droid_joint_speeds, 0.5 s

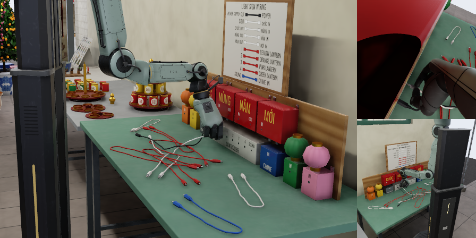R joints -35 3 84 -16 -80 112, 479 234 38, 7 46 -89, 33 -85 -41, 0, tips 23 43 129, 25 65 132, 8 54 76, -13 52 67. Torso joints 834. Base. Camera 313 -1598 546, 1 97 -23, 100 -1 2

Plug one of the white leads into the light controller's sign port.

[0.00, 0.01, -0.01, 0.00, 0.00, 0.00, 1.00, 0.000, 0.000, 0.000, 0.000, 0.000, 0.000, 0.000, 0.000, 0.000, 0.000, 0.000, 0.000, 0.000, 0.000, 0.000, 0.000]
